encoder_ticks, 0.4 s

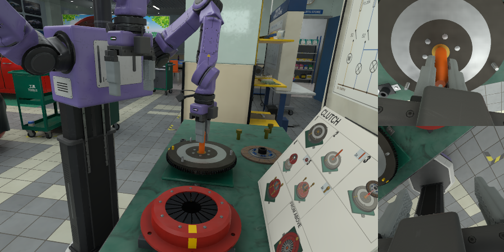R joints 150 48 51 123 -24 -98 88, 386 -176 310, 0 0 -100, 0 -100 0, 94. L joints 134 13 34 116 -41 -48 75, 420 97 114, 1 0 -100, -1 -100 0, 19. Torso joints 763. Base. Camera 823 -564 401, -54 78 -30, 81 58 4
3755,2598,2633,3446,1778,937,3050,94,3577,2196,2438,3364,1582,1498,2907,19,763,0,0,2048

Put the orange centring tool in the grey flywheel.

3756,2599,2633,3447,1778,937,3050,94,3576,2196,2436,3364,1579,1501,2906,43,763,0,0,2048
